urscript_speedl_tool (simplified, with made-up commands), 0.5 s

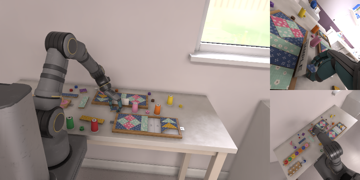R -71 554 843, 0 100 0, 86 0 -51, 29, tips 12 18 105, 20 60 105, 6 60 105. Base. Camera 567, 3 46 89, 100 -7 0

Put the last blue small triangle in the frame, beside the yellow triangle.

speedl(in_tool([0.000, 0.000, 0.000, 0.00, 0.00, 0.00]), a=5)
rq_move(206)
set_thumb([0.000, 0.008, 0.000])
set_index([-0.002, -0.007, 0.000])
set_middle([0.000, -0.006, 0.001])
set_base([0.000, 0.000, 0.000])
